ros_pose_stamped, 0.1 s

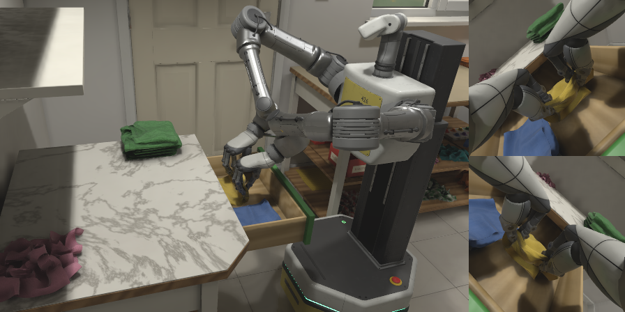R 554 -23 728, 16 5 -99, 95 25 17, 0, tips 17 40 136, 27 54 136, 6 55 136, -11 51 132. L 552 65 728, 16 -5 -99, -96 23 -17, 0, tips 17 -40 135, 26 -55 136, 6 -56 137, -12 -51 132. Base. Camera 963 1097 1457, -30 -82 -49, -95 31 5
right_pose: {position: {x: 0.5537, y: -0.0232, z: 0.7283}, orientation: {x: 0.608, y: 0.789, z: 0.068, w: 0.050}}
right_gripper: {position: 0.0000}
right_thumb: {thumb_x: 0.0166, thumb_y: 0.0397, thumb_z: 0.1355}
right_index: {index_x: 0.0268, index_y: 0.0540, index_z: 0.1357}
right_middle: {middle_x: 0.0063, middle_y: 0.0547, middle_z: 0.1360}
right_ring: {ring_x: -0.0110, ring_y: 0.0509, ring_z: 0.1317}
left_pose: {position: {x: 0.5523, y: 0.0651, z: 0.7281}, orientation: {x: -0.616, y: 0.783, z: -0.070, w: 0.047}}
left_gripper: {position: 0.0000}
left_thumb: {thumb_x: 0.0167, thumb_y: -0.0398, thumb_z: 0.1353}
left_index: {index_x: 0.0257, index_y: -0.0553, index_z: 0.1361}
left_middle: {middle_x: 0.0064, middle_y: -0.0560, middle_z: 0.1366}
left_ring: {ring_x: -0.0117, ring_y: -0.0515, ring_z: 0.1319}
base: {forward: 0.0000, left: 0.0000, turn_left: 0.000}

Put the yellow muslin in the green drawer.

right_pose: {position: {x: 0.5431, y: -0.0248, z: 0.7157}, orientation: {x: 0.611, y: 0.790, z: 0.042, w: 0.033}}
right_gripper: {position: 0.0001}
right_thumb: {thumb_x: 0.0195, thumb_y: 0.0629, thumb_z: 0.1269}
right_index: {index_x: 0.0217, index_y: 0.0428, index_z: 0.1309}
right_middle: {middle_x: 0.0058, middle_y: 0.0474, middle_z: 0.1324}
right_ring: {ring_x: -0.0110, ring_y: 0.0516, ring_z: 0.1317}
left_pose: {position: {x: 0.5420, y: 0.0659, z: 0.7168}, orientation: {x: -0.619, y: 0.784, z: -0.045, w: 0.033}}
left_thumb: {thumb_x: 0.0193, thumb_y: -0.0606, thumb_z: 0.1276}
left_index: {index_x: 0.0221, index_y: -0.0422, index_z: 0.1308}
left_middle: {middle_x: 0.0059, middle_y: -0.0490, middle_z: 0.1331}
left_ring: {ring_x: -0.0116, ring_y: -0.0518, ring_z: 0.1317}
base: {forward: 0.0002, left: 0.0001, turn_left: 0.000}
